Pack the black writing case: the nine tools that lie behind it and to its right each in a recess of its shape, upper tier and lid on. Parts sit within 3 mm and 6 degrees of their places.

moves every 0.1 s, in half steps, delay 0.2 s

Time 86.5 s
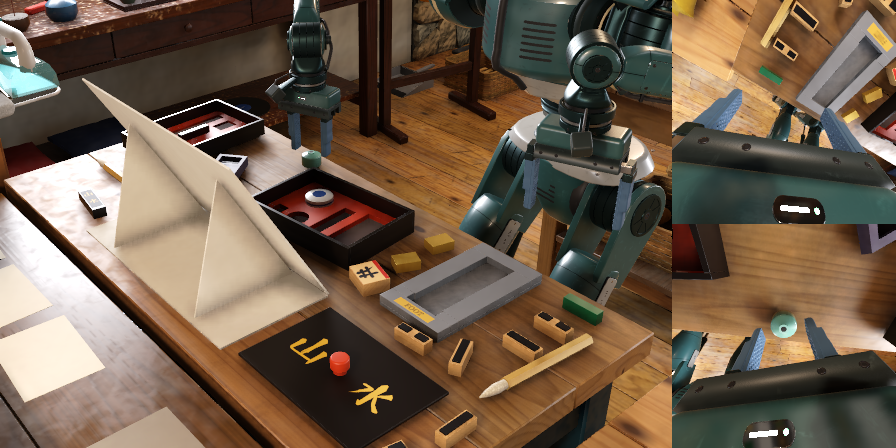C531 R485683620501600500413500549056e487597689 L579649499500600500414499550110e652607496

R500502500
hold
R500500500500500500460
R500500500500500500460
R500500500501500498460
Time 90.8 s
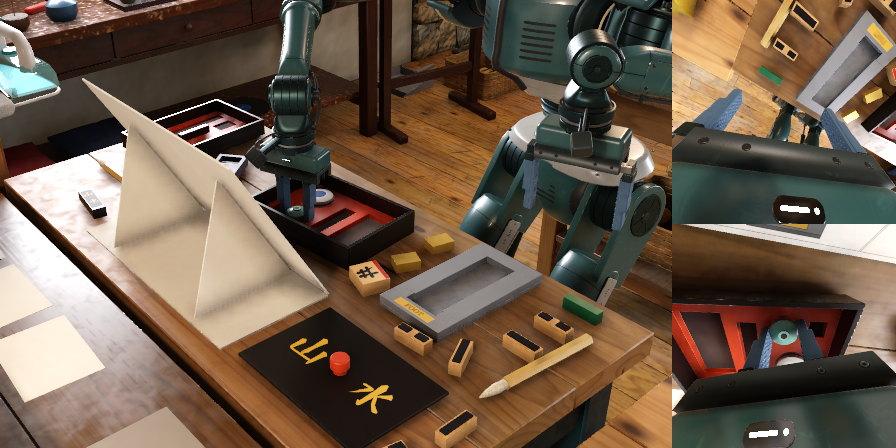C531 R481685563500600501412499548035e489604633 L579648499500600500414499550110e652607496

hold
R500500500500500500500
hold
R500490500e501488503
R500470500e501478503
R499440502e501464509
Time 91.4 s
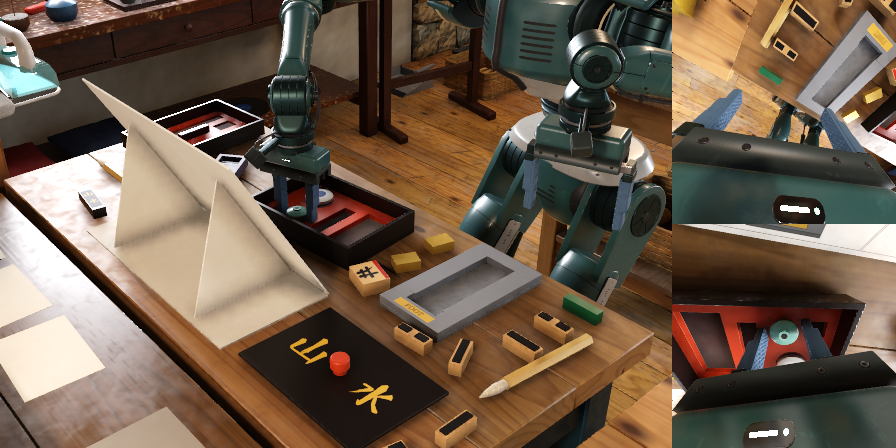C531 R481685563500600501412500548047e489605633 L579649499500600500414499550110e652607496

R498406504e501450518
R500384515e501438529
R501378533e500432546
R502388562
R501406590
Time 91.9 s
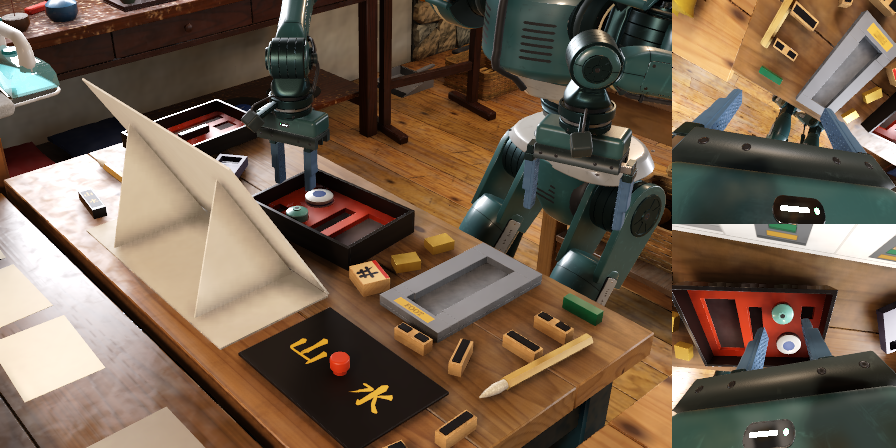C531 R480667564500600500412500548047e489594637 L579649499500600501414499550110e652607496

R503432612
R503462627
R502484633
R503496638
R503500638e524514634
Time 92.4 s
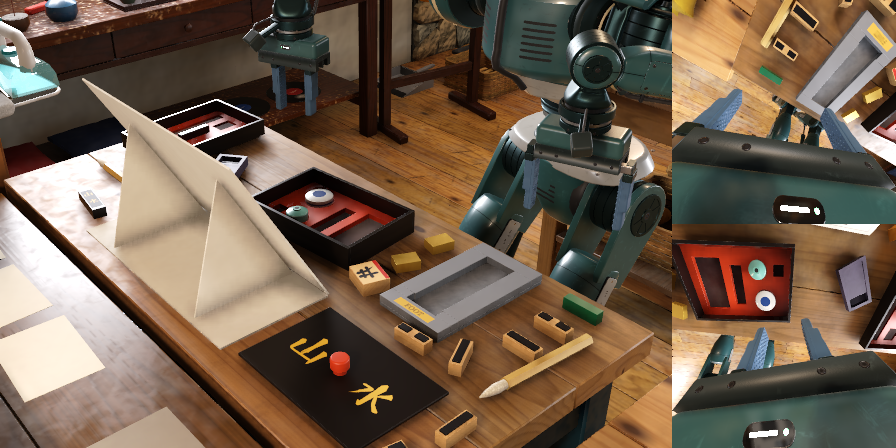C531 R481645588500600500413500548047e487582662 L579649499500600501414499550110e652607496

R503502638e535522634
R503502638e543536629
R502504640e553548627
R503506638
R504510634
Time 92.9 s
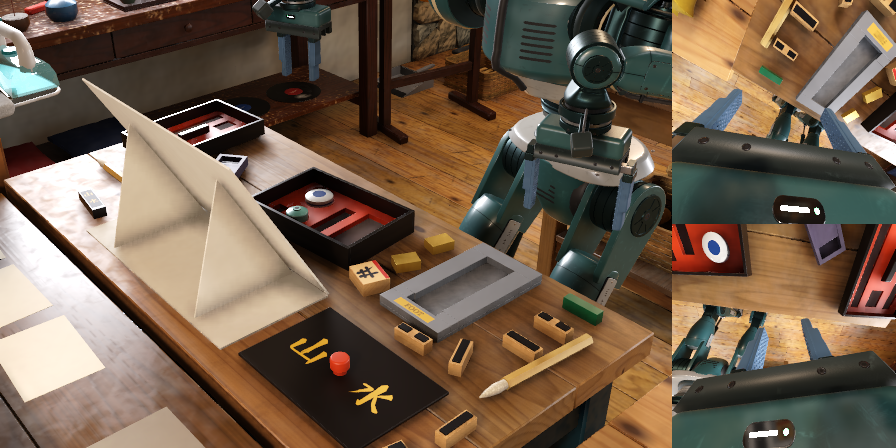C531 R481644623500600500413500548047e494587698 L579649499499600501414499550110e652608496

R503518616
R502524588
R501524555
R501514524
hold
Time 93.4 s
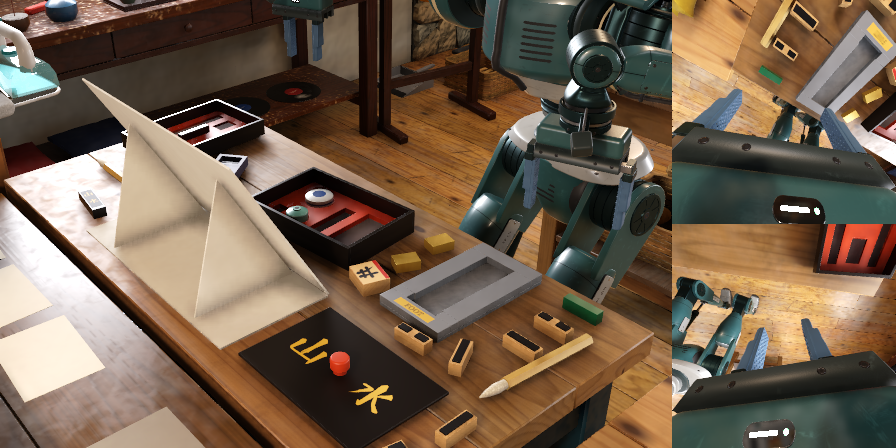C531 R482647654501600499412501548047e510604723 L579648499499600501414499550110e652608496

hold
hold
B505496506
B514489517
B524481529
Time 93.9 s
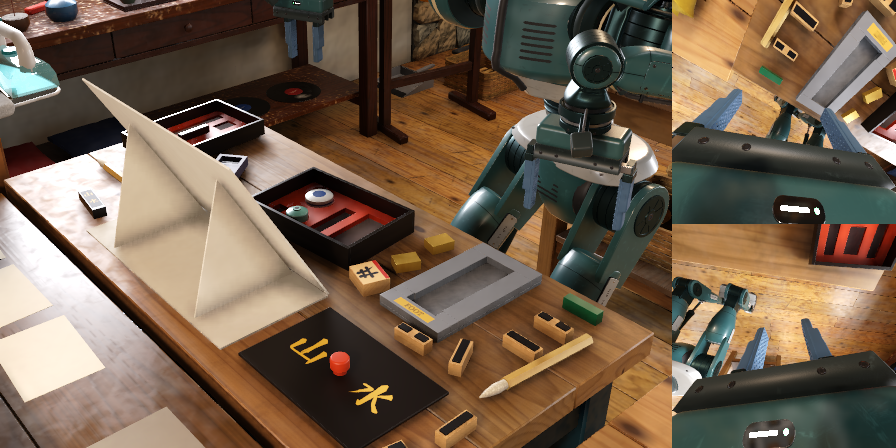C531 R482649657501600500412500548047e510606724 L579649499499600500414499550110e652607496

B532475538
B538471544
B541469547
B540470547
B536473542
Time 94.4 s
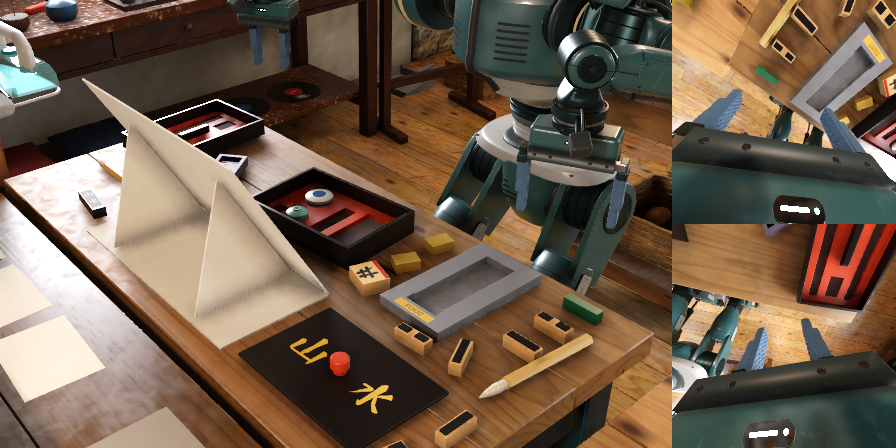C531 R463649646501600501408500539047e485606716 L576648499499600500409499541110e649608503

B528478534
B519485523
B509493511
hold
hold
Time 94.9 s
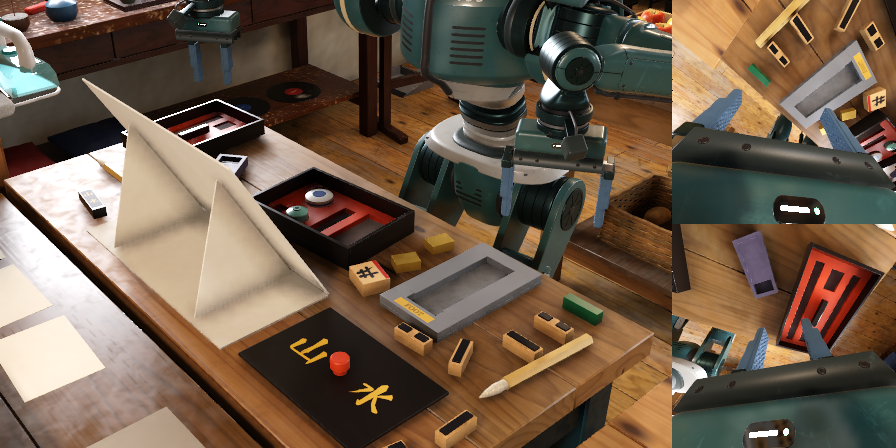C531 R439649628501600501403501525047e451606700 L571649498500600500404499528110e643607513

hold
hold
hold
hold
R505516483500500500527
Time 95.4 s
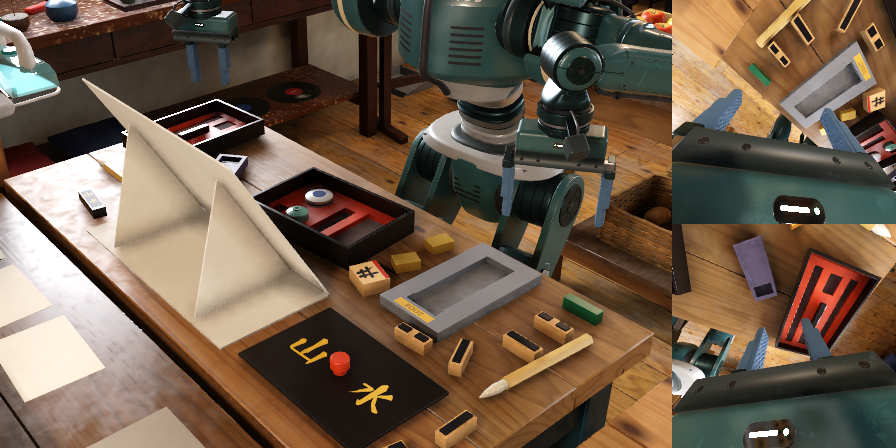C531 R439649627501600501403501525047e451606700 L572649498499600500404499527110e643607513

R509538463
R517560440500498500500
R520576426500496500500
R521590429
R516598442498498499500
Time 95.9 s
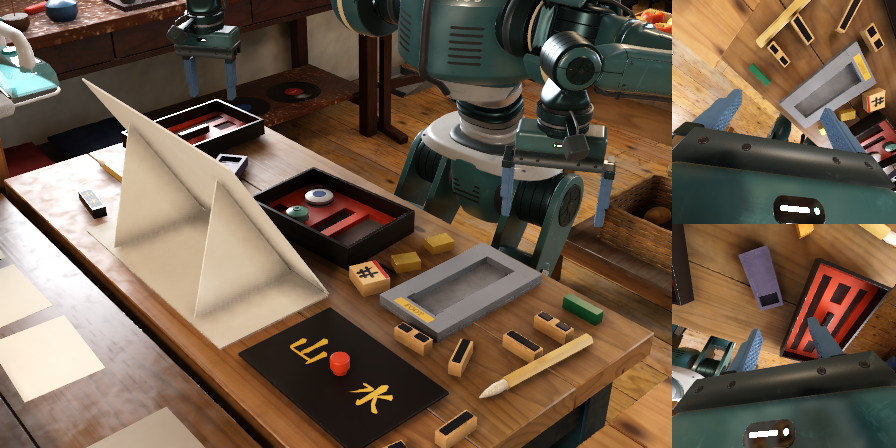C531 R441656620501600501403501525069e447603694 L571648498499600500404499527110e643607513

R508588465e479500452
R504566484497498501500
R502536496
hold
R500500500500500500500
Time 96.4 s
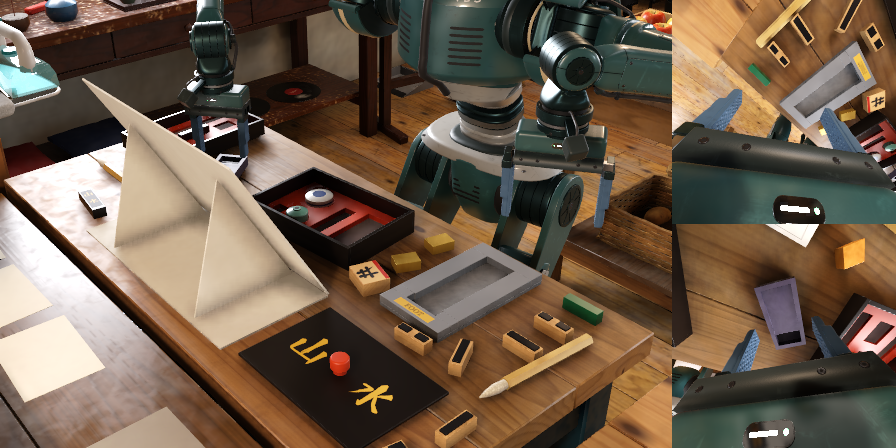C531 R445679608501600501403501522074e440602679 L571649498499600500404499527110e643608513

hold
R498502499
R497516501
R497530501
R499532502
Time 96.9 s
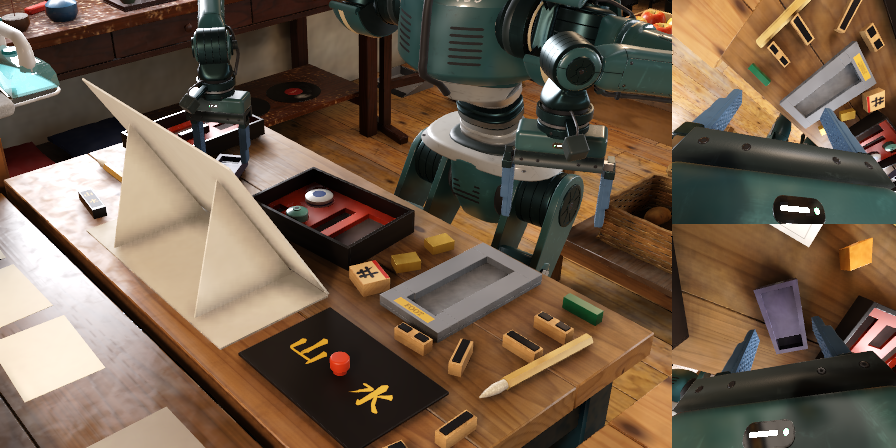C531 R445679608501600501403501522074e440602679 L571649498499600500404499527110e643608513

R500526500
R500514500
hold
hold
R500500500500500500460
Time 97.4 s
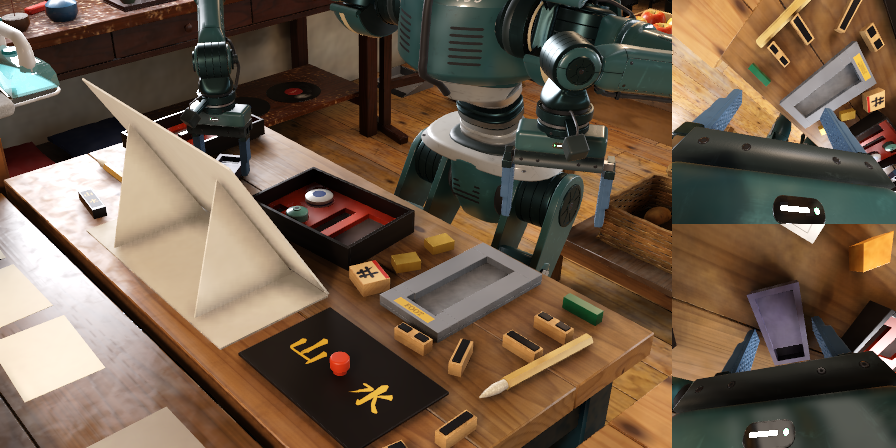C531 R444686608501600501403501522074e439603678 L571649498499600500404499527110e643608513

R500500500500500500460
R500500500500500500460
R500500500500500500460
R500500500500500500460
R500500500500500500490
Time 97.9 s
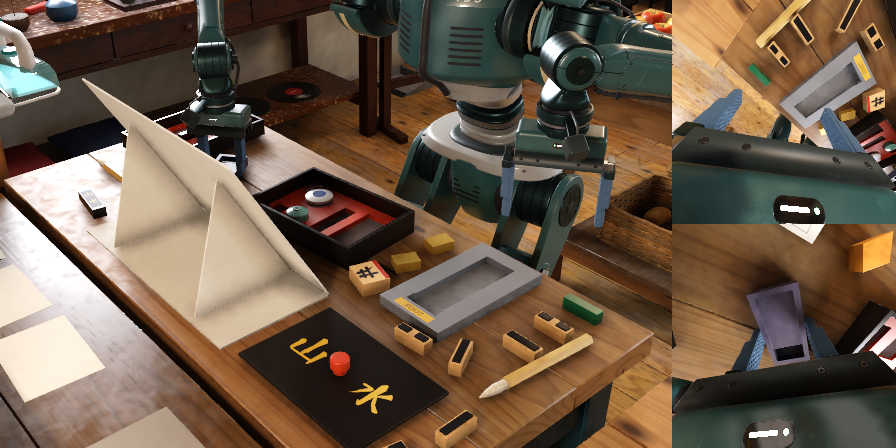C531 R444686608501600501403501522056e439603678 L571649498499600500404499527110e643608513

R500500500500500500490
R500500500500500500490
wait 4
R500480500500498500500
R503456497500492500500
R522434479498468499500
R544426458500442500500
R567438435500418500500
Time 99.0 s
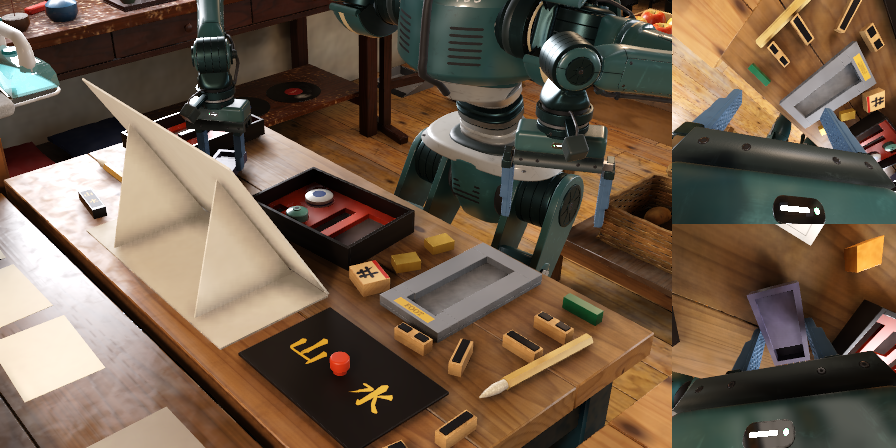C531 R444682608501600500402501520055e440603679 L571649498499600500404499527110e643608513

R580460423500404500500
R583480422500398500500
R582490424500398500500
R579496427498398499500e502482392
R576498428499398497500
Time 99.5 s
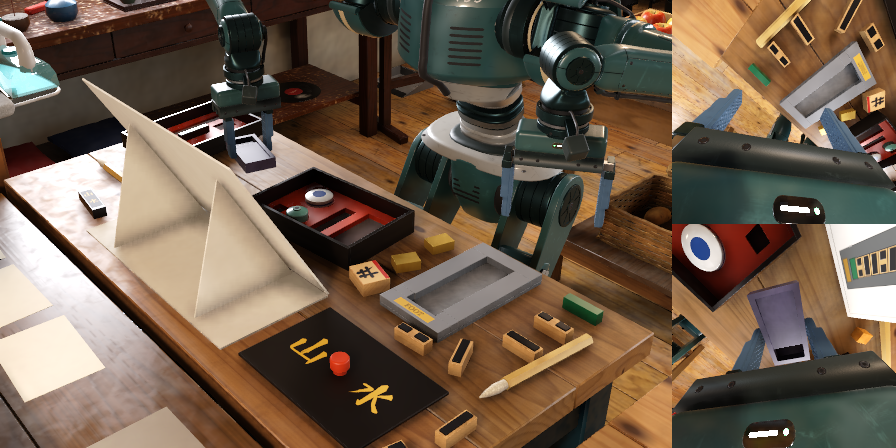C531 R461669592501600501414501449055e436595660 L571649498500600500404499527110e643608513

R574498427500398500500
R576500428500398500500
R579500425498398499500
R583500422498398499500e538506394
R587504417500402500500e552508387
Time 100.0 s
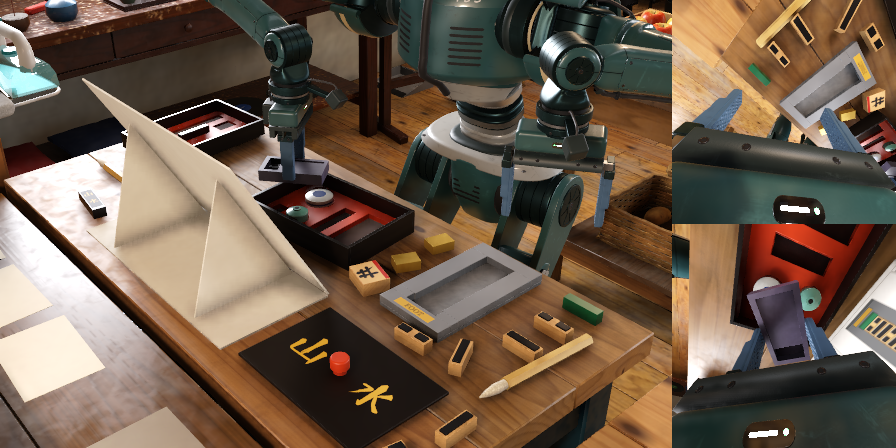C531 R484669572500600501499501400055e441594626 L571649498500600500404499527110e643608513

R588510416500410500500e559514392
R573518431498432499500e553520416
R550522454498458499500
R525516478498480499500
hold
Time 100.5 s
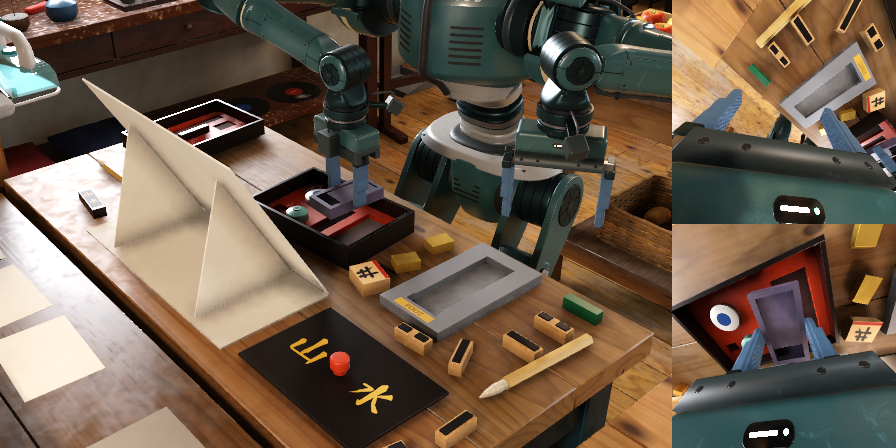C531 R505672552500600501568500427055e454598603 L572649498500600500404499527110e643608513

R498498499500500500500
hold
hold
R500514500
R500532500
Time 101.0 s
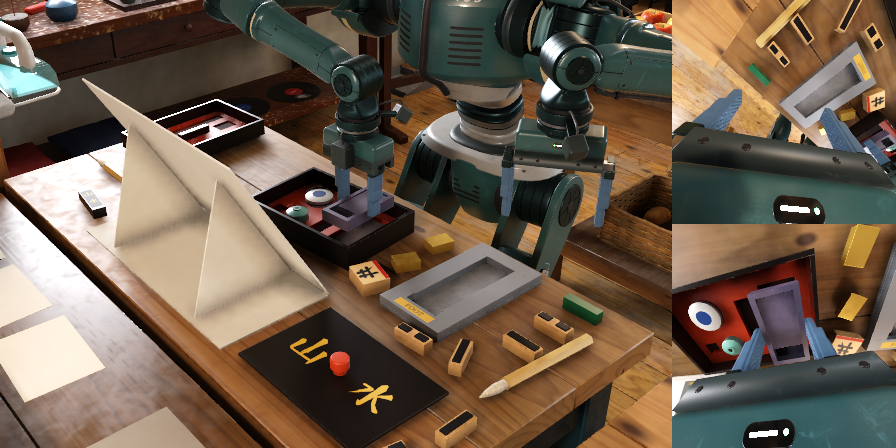C531 R507673550500600501572500431055e455599601 L571649498499600500404499527110e643608513

R500540500
R500536500
R500528500
R500518500
R500512500
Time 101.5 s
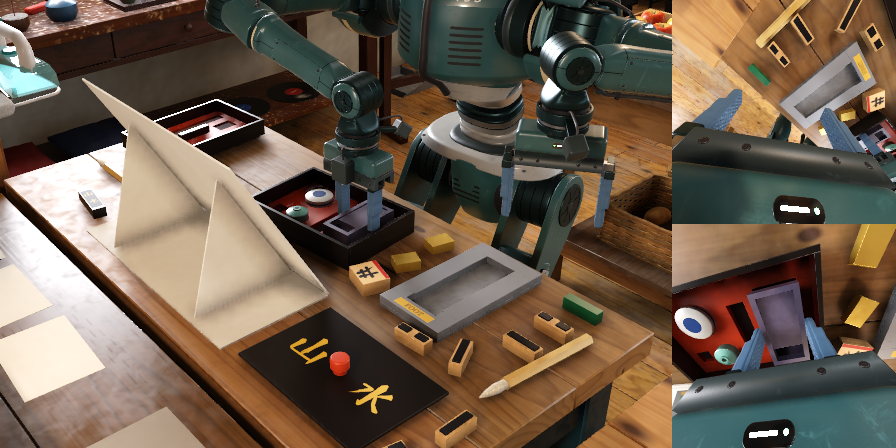C531 R506682550500600501572500431055e456604600 L571649498499600500404499527110e643608513

R500510500
R500506500
R500500500499500502500
hold
hold
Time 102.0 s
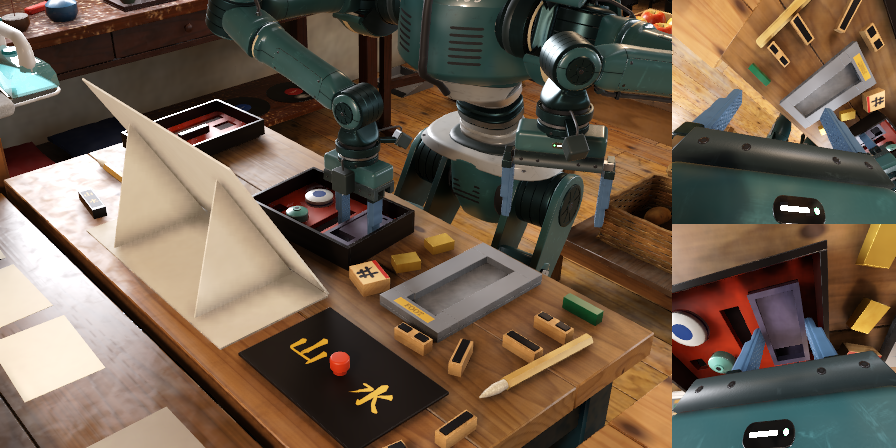C531 R507684550500600500572500431055e456605600 L571648498499600500404499527110e643608513

R499502502500500500510
hold
hold
hold
R500498500
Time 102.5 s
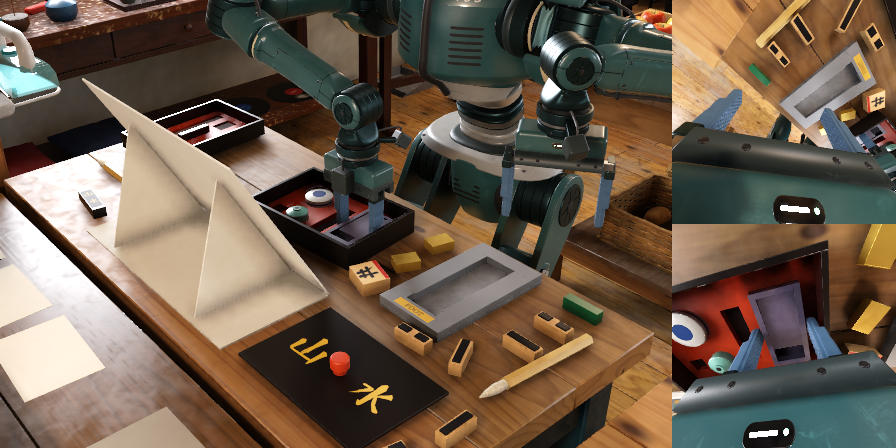C531 R506685550500600500572500431065e456605600 L571649498499600500404499527110e643608513

R500482500
R500464500
R495452502500502500500
R487450510500504500468
R461460531500510500500
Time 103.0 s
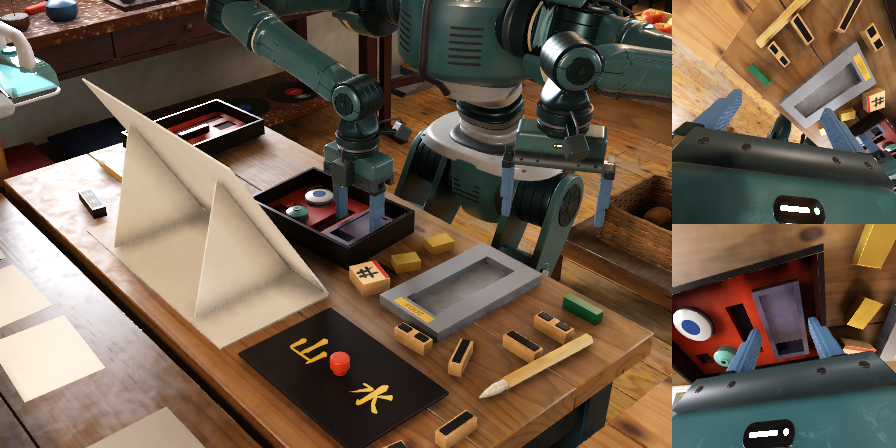C531 R506678551500600500572500430065e455602601 L571649498499600500404499527110e643608513

R435474551500516500500
R421486564501522498500e449482585
R421492564501524498500
R434496554502520501500
R442500545502518501500
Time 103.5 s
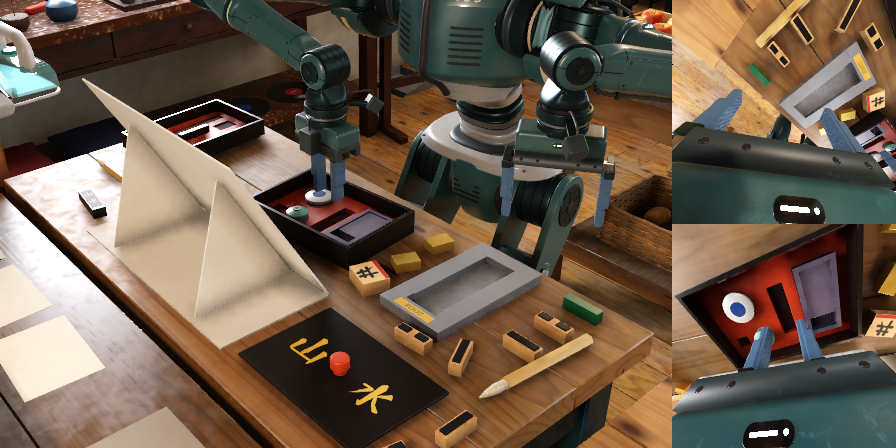C531 R492672561501600500562500422033e446597614 L571649498499600500404499527110e643608513

R434500548502524501500
R414500559500530500500
R398500566500534500500e479500606
R390500564502538501500
R388500559502538501500
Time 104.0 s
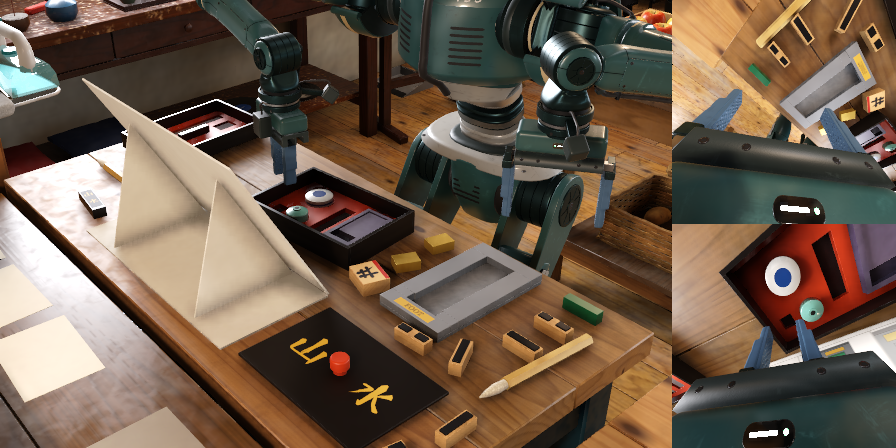C531 R473672575501600500543500410033e438597636 L571649498499600500404499527110e643608513

R388500555500538500500
R401500543500532500500
R419500533502524501500
R428502526502520501500e504500528
R424502525499520502500
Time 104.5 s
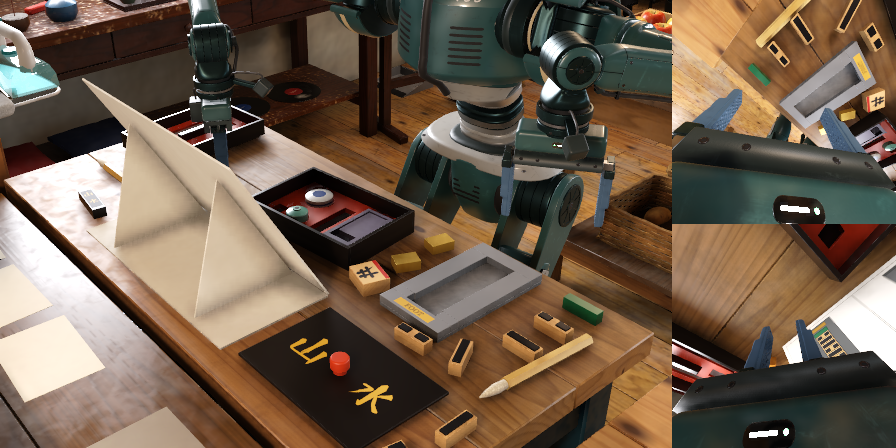C531 R445672589501600500512500401033e436599660 L571648498499600500404499527110e643608513

R410506529499522502500
R399514533500522500500
R414524529500518500500
R444530520500512500500
R474522511
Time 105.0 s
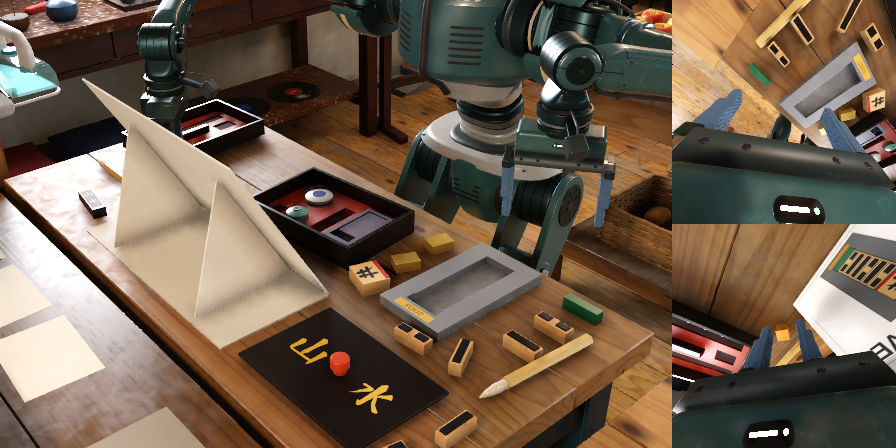C531 R422674596501600500493500400033e437601667 L571649498499600500404499527110e643607513

hold
R498500499501500503500
R501500498
hold
R500504500
